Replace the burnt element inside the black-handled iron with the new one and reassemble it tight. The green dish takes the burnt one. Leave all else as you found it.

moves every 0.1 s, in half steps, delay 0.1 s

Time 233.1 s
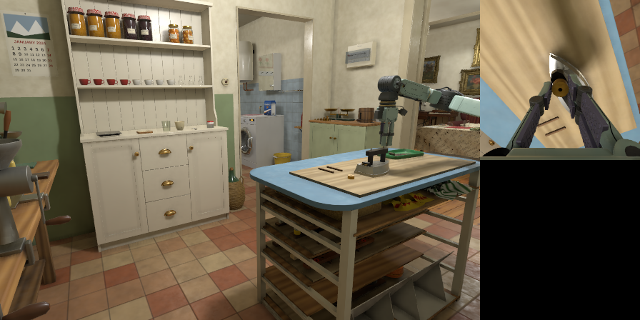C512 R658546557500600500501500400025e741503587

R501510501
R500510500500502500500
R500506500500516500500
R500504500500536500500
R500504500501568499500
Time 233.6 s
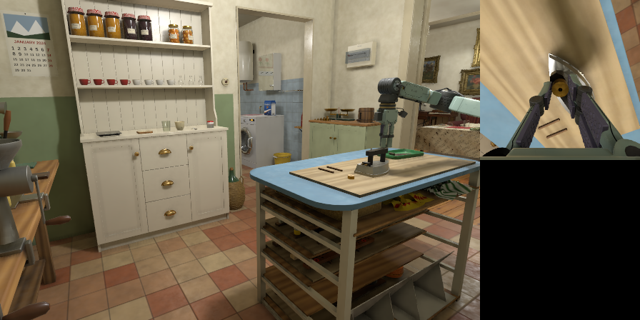C512 R658547557500600499492499400025e741503587

R500504500501598499500
R500504500500614500500
R501504501500620500500
R500504500500620500500
R499504501500616500500
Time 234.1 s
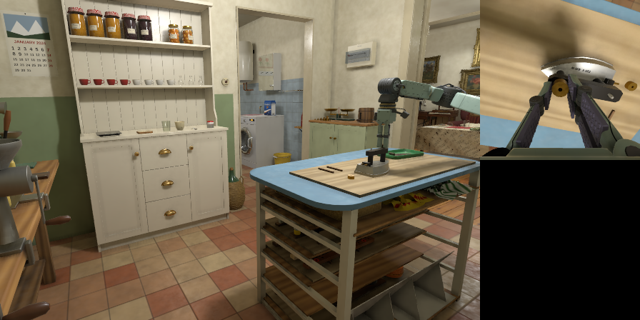C512 R658547557500600500414500449025e743497586

R499504501500616500500
R499504501500616500500e503480494
R499504501500618500500e500492497
R499504501500620500500e501496499
R499504501500620500500e499506501
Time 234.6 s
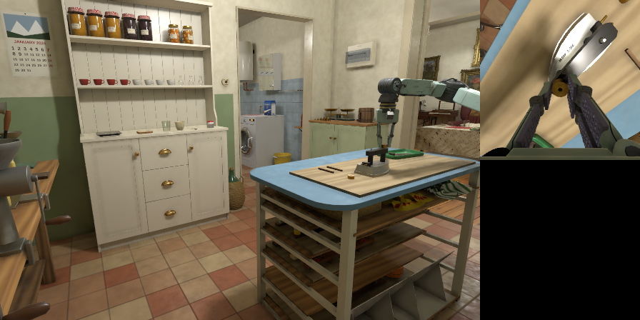C512 R658548556500600500415500553025e744492585

R499504501500618500500
R499504501500618500500e499506501
R500504503500618500500
R500504503500620500500e500500500
R500504503500618500500e496506502
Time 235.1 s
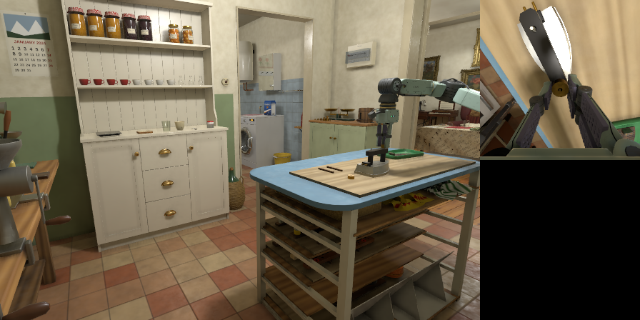C512 R658548556500600500510500600025e744492585

R500504503500616500500e500498500
R500504503500616500500e499506501
R500504503500616500500
R500504503500616500500e500506503
R500504503500616500500e500506503
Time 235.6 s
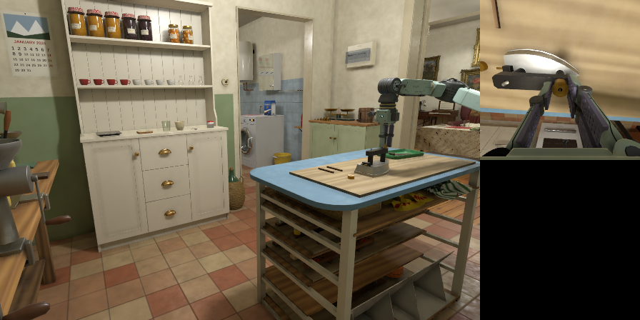C512 R658548556500600500593500536025e744493585

R500504503500616500500e501496499
R500504503500620500500e501502501
R501504501500612500500
R501504501500568500500
Re500500500
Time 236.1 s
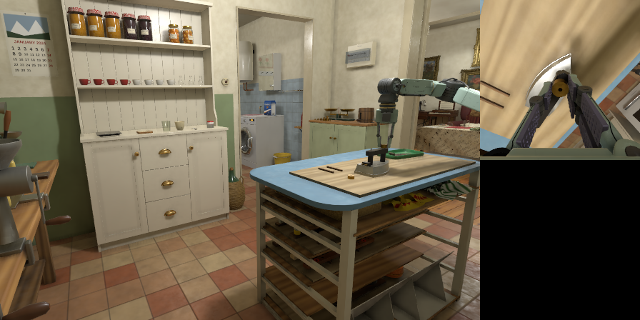C512 R658548556500600500579500439025e744491584

hold
R501502501501502499500
hold
hold
R501502501500490500512
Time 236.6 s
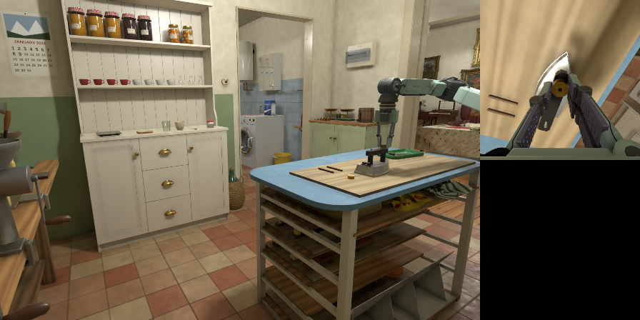C512 R658548556500600500576500435025e744491584

R501500501500474500500
R501500501500440500500
R500500500500404500500
R499500499500388500500
R499500499500388500500
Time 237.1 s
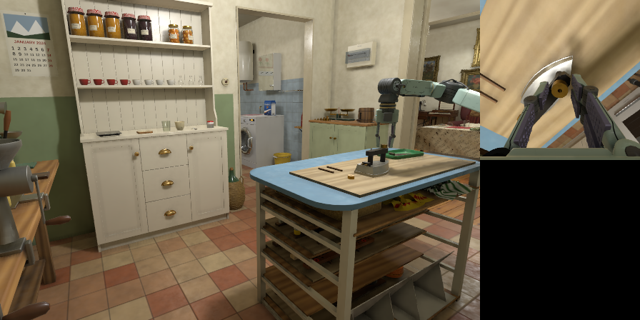C512 R659548557500600500597500474037e744495586

R500500500500388500500e489532506
R501500501500386500500
R499500501501386501500
R499500499501386501500
R501500499500388500500e499496499
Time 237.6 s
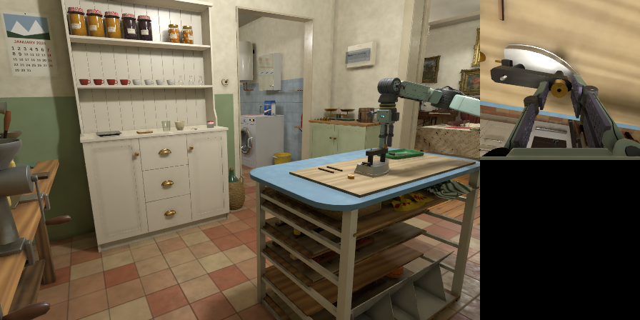C512 R658548557500600500568500573037e742502587

R500502500501386499500
R500500500500388500500
R500500500499386499500e501492499
R500500500500386500500
R500500500500386500500
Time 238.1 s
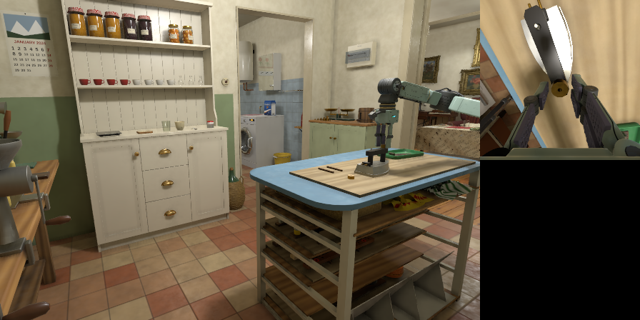C512 R658548557500600500458500591037e742502587

R500502500500386500500e501494499
R500500500500386500500
R500498500500388500500
R500500500500386500500e501494499
R500502500500388500500e504486498
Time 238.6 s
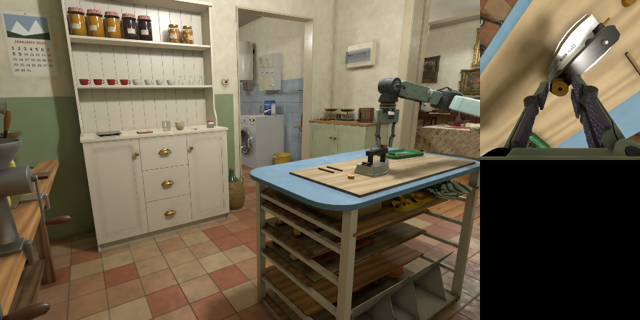C512 R658548557500600500400500506037e742503587

R500498500500388500500
R500500500500386500500e500500500
R500502500500386500500e500492497
R500500500500386500500
R500500500500394500500
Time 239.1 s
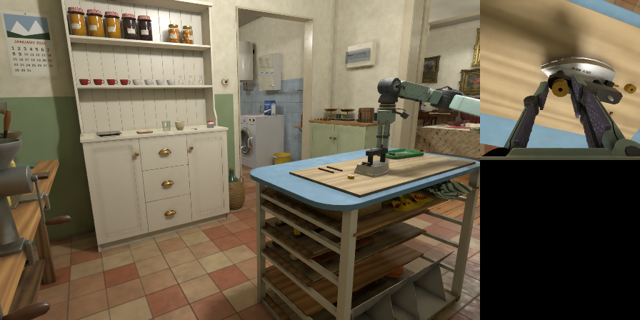C512 R658548557500600500447500415037e741503587

R500500500500418500500
R500500500500450500500
R500500500500478500500
hold
hold
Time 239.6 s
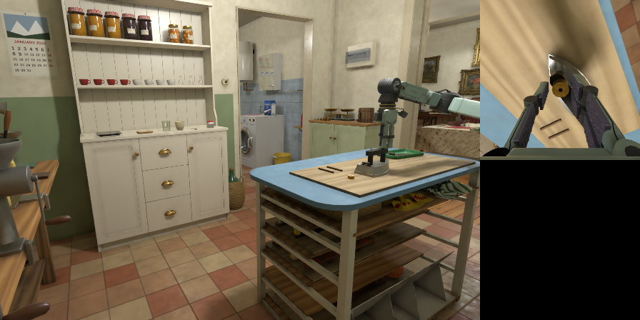C512 R658548557500600499497499400037e741506588

R500500500500512500481
R500500500500526500500
R500500500500562500500
R500500500500596500500
R500500500500614500500
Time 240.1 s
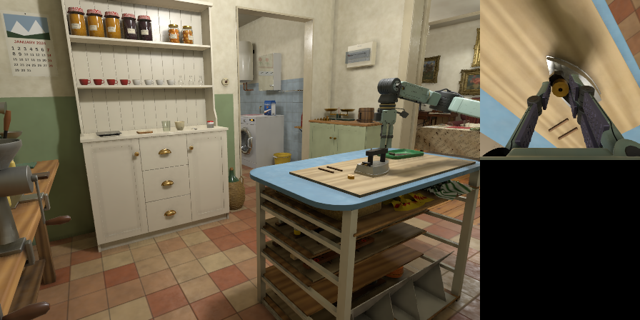C512 R658548557500600499463500407025e741503587

R500500500500614500500
R500500500500618500491
R500500500500616500500
R500498500500614500500
R500498500500616500500e508460488
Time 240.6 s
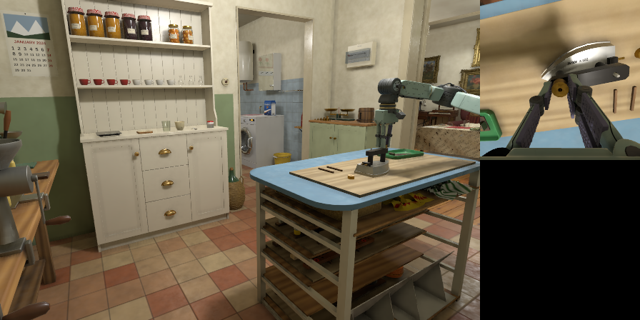C512 R658548557500600500401500490025e743496586

R500498500500614500500e502474491
R500498500500614500500e499496499
R500498500500614500500
R500498500500616500500e497504500
R500498500500614500500
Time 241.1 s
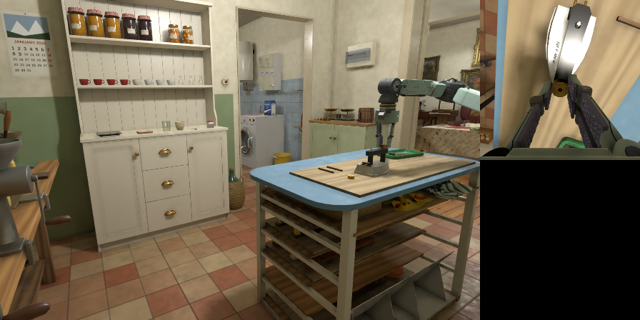C512 R658548556500600500444500583025e744493585

R500498500500618500500e497502500
R500498500500616500500e497502500
R499498501500616500500e499498499
R500498500500616500500e500500500
R500498500500614500500e501496499
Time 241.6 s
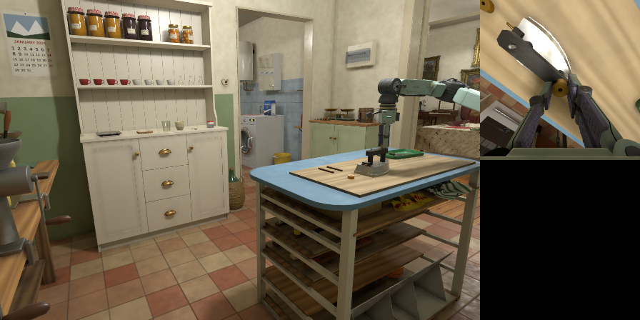C512 R658548556500600500549500587025e744492585

R500498500500616500500e499506501
R500498500500618500500
R500498500500618500500e503496500
R501498501500616500500e500504503
R501498501500614500500
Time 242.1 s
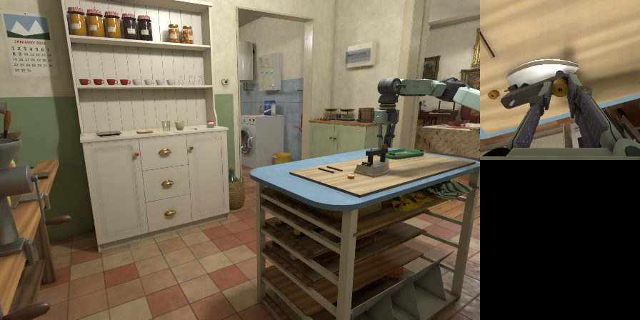C512 R658548556500600500600500497025e744493585

R501498501500612500500
R500498500500580500500
R500498500500546500500e501490496
R500500500500520500500
hold
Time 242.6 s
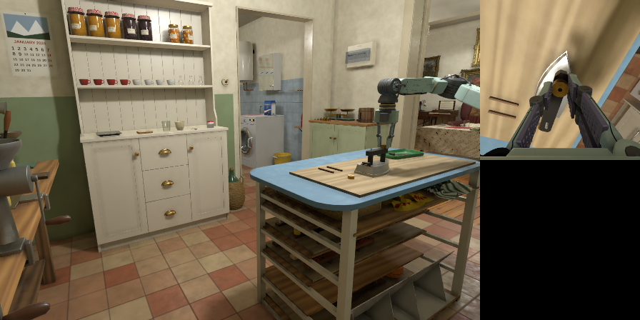C512 R658548556500600500572500430025e744488583

hold
R501500501500490500512
R501500501500474500500
R500500500500440500500
R500500500500404500500
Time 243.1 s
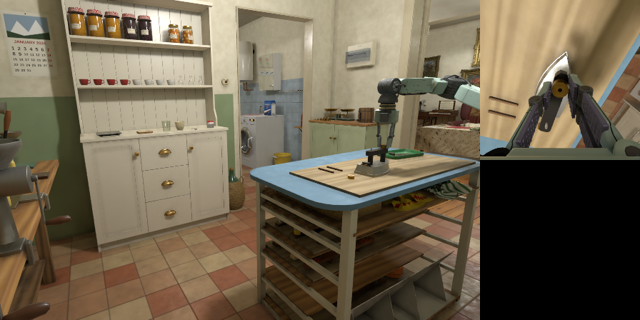C512 R658548557500600500581500441033e744490584

R500500500500388500500
R500500500500384500500
R499500499500386500500
R500500500500386500500e492536509
R500500500500386500500
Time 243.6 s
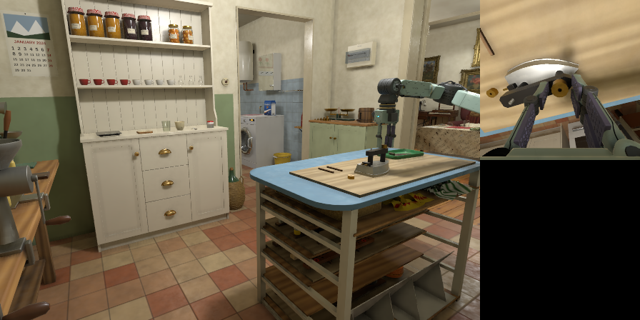C512 R658548556500600500595500531037e743497586

R500500500500384500500
R500500500500384500500
R500500500500384500500e500500500
R500502500500384500500
R500500500500386500500
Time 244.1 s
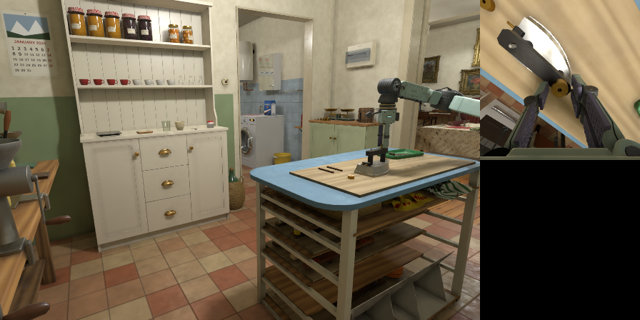C512 R658548557500600500506500600037e741503587

R500500500500384500500e501494499
R500500500500384500500e507484498
R501498499500386500500
R500500500500384500500e500500500
R500502500500384500500e501494499
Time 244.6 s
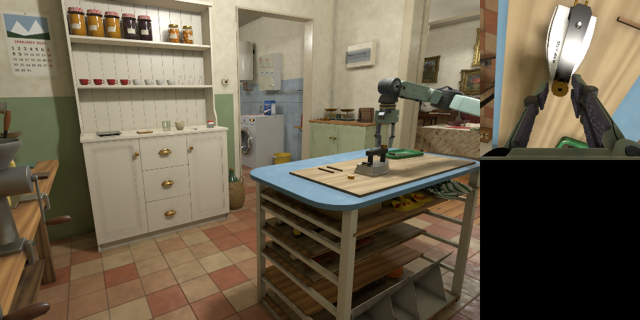C512 R658548557500600500421500561037e741503587

R500500500500386500500
R500498500500386500500e499506501
R500500500500384500500e501492499
R500500500500382500500
R500500500500386500500e497506500
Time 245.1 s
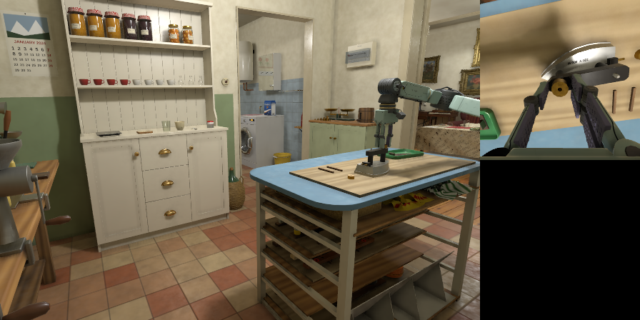C512 R658548557500600500415500448037e742503587

R500502500500384500500e501492499
R500500500500392500500
R500498500500418500500
R500500500500452500500
R500502500500478500500
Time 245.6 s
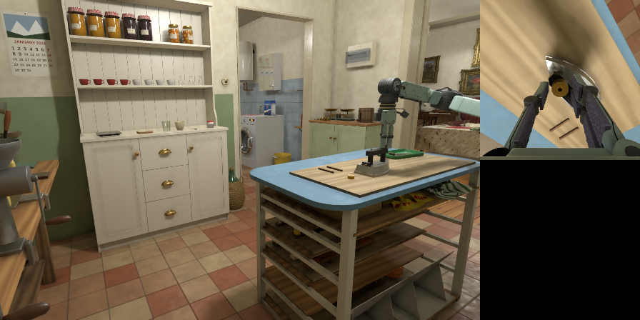C512 R658548557500600499490499401037e741504588

R500500500
hold
hold
R500500500500510500481
R500500500500526500500
